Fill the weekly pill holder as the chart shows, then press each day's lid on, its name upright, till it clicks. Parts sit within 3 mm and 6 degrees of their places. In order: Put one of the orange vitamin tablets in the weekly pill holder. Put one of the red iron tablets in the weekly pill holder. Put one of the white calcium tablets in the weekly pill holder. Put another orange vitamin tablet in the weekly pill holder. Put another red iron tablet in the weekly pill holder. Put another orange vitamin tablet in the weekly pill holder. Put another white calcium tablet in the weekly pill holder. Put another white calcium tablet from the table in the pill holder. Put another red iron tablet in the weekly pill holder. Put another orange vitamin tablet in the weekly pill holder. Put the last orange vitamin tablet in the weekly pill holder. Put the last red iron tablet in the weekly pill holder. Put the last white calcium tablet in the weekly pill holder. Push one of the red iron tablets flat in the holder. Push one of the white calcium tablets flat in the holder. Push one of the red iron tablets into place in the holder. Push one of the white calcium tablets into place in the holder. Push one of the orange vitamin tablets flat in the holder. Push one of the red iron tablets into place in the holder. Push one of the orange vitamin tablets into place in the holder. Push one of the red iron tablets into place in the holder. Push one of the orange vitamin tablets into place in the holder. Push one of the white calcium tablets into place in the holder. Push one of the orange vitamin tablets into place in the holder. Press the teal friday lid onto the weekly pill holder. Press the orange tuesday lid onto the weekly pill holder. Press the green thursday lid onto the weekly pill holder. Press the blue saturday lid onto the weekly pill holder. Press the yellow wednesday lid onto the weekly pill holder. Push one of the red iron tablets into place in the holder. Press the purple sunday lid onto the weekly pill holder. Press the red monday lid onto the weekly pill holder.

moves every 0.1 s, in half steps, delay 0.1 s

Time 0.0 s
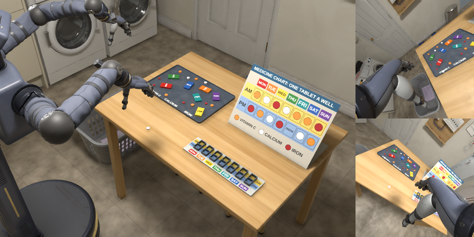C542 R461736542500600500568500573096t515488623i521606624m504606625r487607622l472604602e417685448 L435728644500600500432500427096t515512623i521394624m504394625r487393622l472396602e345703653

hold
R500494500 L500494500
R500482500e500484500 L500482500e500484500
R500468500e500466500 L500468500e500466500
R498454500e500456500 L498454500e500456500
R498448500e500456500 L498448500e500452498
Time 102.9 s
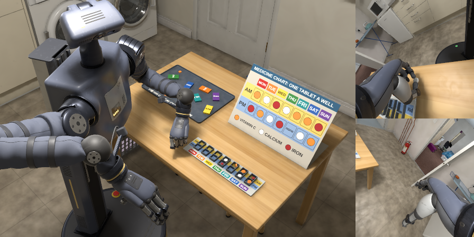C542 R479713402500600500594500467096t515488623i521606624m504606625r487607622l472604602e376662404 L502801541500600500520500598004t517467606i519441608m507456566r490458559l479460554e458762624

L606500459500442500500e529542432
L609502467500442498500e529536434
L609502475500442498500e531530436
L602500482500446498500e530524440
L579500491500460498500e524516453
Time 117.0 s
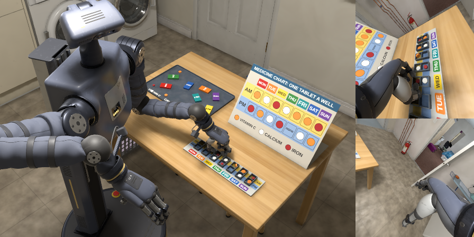C542 R479713402500600500594500467096t515488623i521606624m504606625r487607622l472604602e376662404 L545804535500600500404500530010t518471606i518435608m507457571r490459563l478461557e460780588

L498484562500496500500m500499501l501500501
L497494591500496500500
L496500611500496500500r500501501
L493500618500494500500
L490500620500494500500
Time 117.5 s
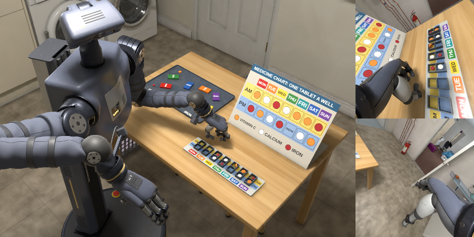C542 R479713402500600500594500467096t515488623i521606624m504606625r487607622l472604602e376662404 L544801554500600500404500527012t518472606i518435608m507456574r490459565l479461559e456776600

L488500620500494500500
L486500621500494500500
L484500621500494500500
L480500620502494500500
L478502620502494500500
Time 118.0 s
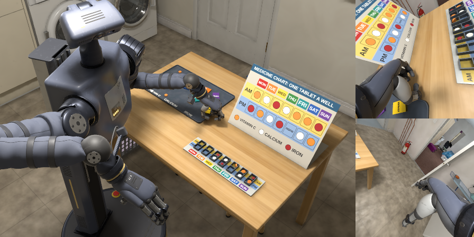C542 R479713402500600500594500467096t515488623i521606624m504606625r487607622l472604602e376662404 L541801587500600499402500521012t518472606i518435608m507456574r490460566l479461559e443765619

L477500618500494500500e454462531
L475500617500494500500
L470500619502494500500
L468500618502494500500
L467502616500492500500
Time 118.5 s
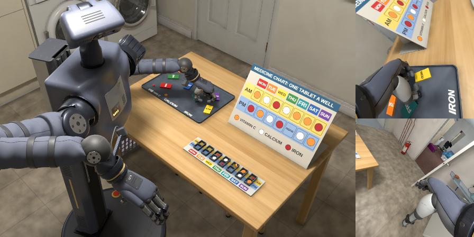C542 R479713402500600500594500467096t515488623i521606624m504606625r487607622l472604602e376662404 L534801619500600500401500516012t518472606i518435608m507456574r490460566l479461559e431754628

L465502616500492500500
L463500616500494500500
L461500613502494500500
L459500613502494500500
L455502612500494500500
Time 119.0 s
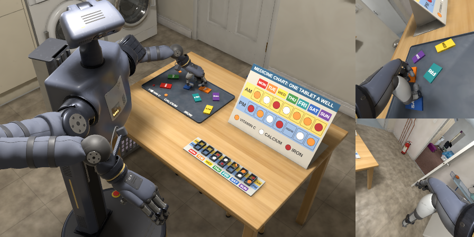C542 R479713402500600500594500467096t515488623i521606624m504606625r487607622l472604602e376662404 L524801651500600500400500510012t518472606i518435608m507456574r490460566l479461559e425746632

L453502612500494500500
L451504612502494500500
L450504607502494502500
L451504599
L463504575500496500500
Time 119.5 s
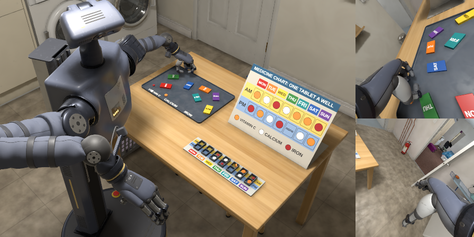C542 R479713402500600500594500467096t515488623i521606624m504606625r487607622l472604602e376662404 L511801681500600500400500504012t518472606i518435608m507456574r490460566l479461559e427743635

L476506549
L488504522502498500500
hold
hold
hold
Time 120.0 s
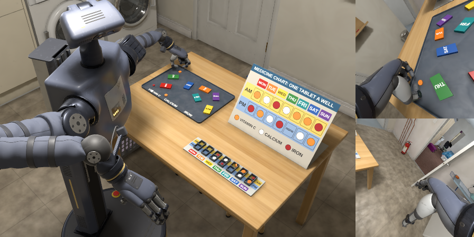C542 R479713402500600500594500467096t515488623i521606624m504606625r487607622l472604602e376662404 L505802693500600500400500502012t518472606i518435608m507456574r490460566l479461559e431742637

L500500500
hold
hold
L500518500
L500534500
L500536500
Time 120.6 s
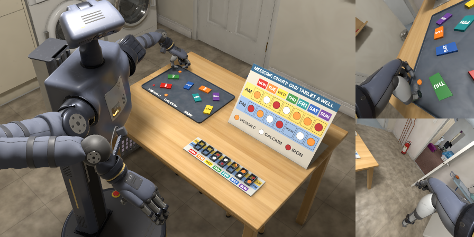C542 R479713402500600500594500467096t515488623i521606624m504606625r487607622l472604602e376662404 L505805693500600500400500502012t518472606i518435608m507456574r490460566l479461559e432742637

L500528500
L500518500
L500510500
L500506500
hold
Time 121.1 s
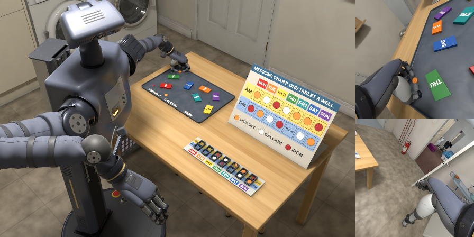C542 R479713402500600500594500467096t515488623i521606624m504606625r487607622l472604602e376662404 L505810693500600500400500502011t518472606i518435608m507456574r490460566l479461559e434745636

Lt499500500
Lt499496500i500504500
Lt499495500
Li500504501
Li500504501
Lt501502500i500501500
L498502500t501500499i501502499m500500498r500499498l500500499
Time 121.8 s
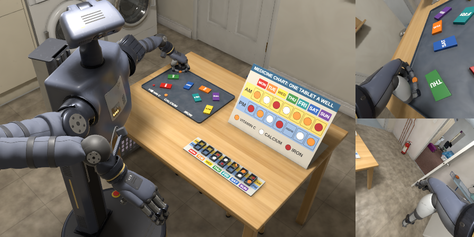C542 R479713402500600500594500467096t515488623i521606624m504606625r487607622l472604602e376662404 L506810693500600500400500502006t517468607i518438608m507456574r490460566l479461559e434745636

Lm500500497r500500497l500500497
Lt500496498i500503499m500500497
Lt500497499m500500497r500500497
Lm500500497r500500497l501499498
Lm500500497
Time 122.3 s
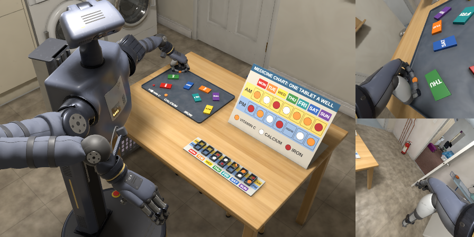C542 R479713402500600500594500467096t515488623i521606624m504606625r487607622l472604602e376662404 L505811692500600500400500502005t518468606i518440607m507456570r490460563l479461556e434745636

Lm500500497r500499498l500499498
L500500500r500499498
L500498500
L500492500
L500484498
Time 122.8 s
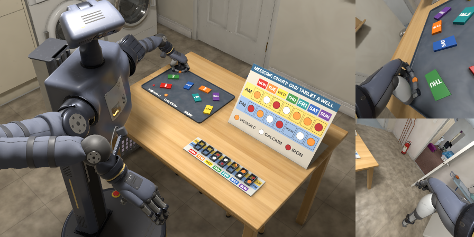C542 R479713402500600500594500467096t515488623i521606624m504606625r487607622l472604602e376662404 L505810692500600500400500502005t518467606i518440607m507456567r490459560l478459554e434745636

L503476484
L506470466500498500500
L510466437500494500500
L517466408500492500500e445510467
L518478388500492500500e451528453
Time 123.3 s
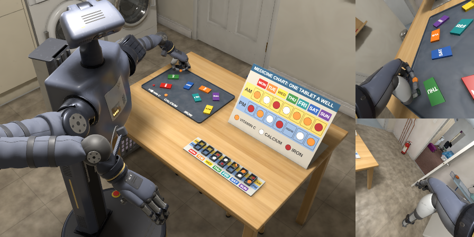C542 R479713402500600500594500467096t515488623i521606624m504606625r487607622l472604602e376662404 L507804685500600500400500500005t518467606i518440608m507456566r490459559l478459554e427744634

L520490378498490500500e457530450
L523498374498490500500
L525500374498492500500
L525500374498492500500
L525498374498490500500
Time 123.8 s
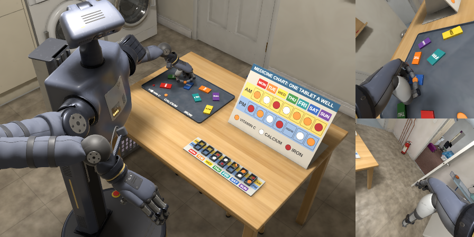C542 R479713402500600500594500467096t515488623i521606624m504606625r487607622l472604602e376662404 L512801653500600500400500492005t518467606i518440608m507456566r490459559l478459554e416751622

L525500374500490500500e501550441
L526500377500490500500
L528500377498490500500e519546448
L530500377498490500500e525536461
L532500380500490500500i501504498r500499499e534530479
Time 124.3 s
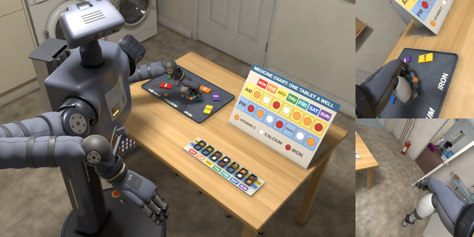C542 R479713402500600500594500467096t515488623i521606624m504606625r487607622l472604602e376662404 L518801622500600500401500483005t518467606i518440608m507456566r490459559l478459554e417763607

L534500380500490500500e544532481
L536500380500490500500e556536479
L536500378500492500500e567536476
L532500378500492500500e570536467
L528500377500490500500e575534466
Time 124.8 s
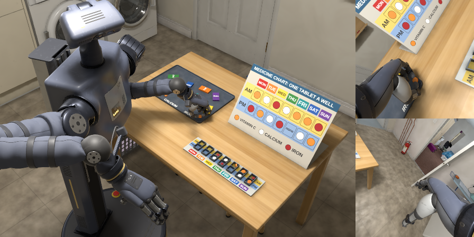C542 R479713402500600500594500467096t515488623i521606624m504606625r487607622l472604602e376662404 L529801586500600500404500473005t518467606i518440607m507456566r490458559l478459554e430772601

L520500376500490500500e574530457
L512500376500490500500e572526455
L502502377498492502500e570518459
L495502384498492502500e570512467
L490500413500494500500e558506479
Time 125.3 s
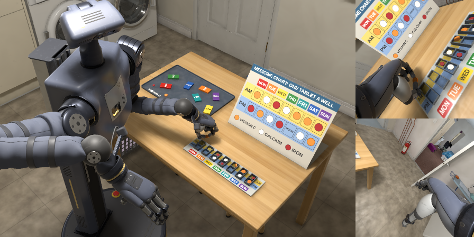C542 R479713402500600500594500467096t515488623i521606624m504606625r487607622l472604602e376662404 L533801555500600501406500465005t518467606i518440607m507456566r490458559l478459554e449780589

L491500446500496500500e542502491
L494500475e521500497
L497500491
hold
hold
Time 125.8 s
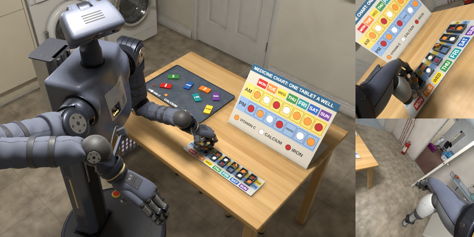C542 R479713402500600500594500467096t515488623i521606624m504606625r487607622l472604602e376662404 L532801538500600500408500461005t518467606i518440607m507456566r490458559l478459554e459780586

hold
L500514502
L499526504
L499524504
L500518502t499499500i500503499
Lt500499500i500501500
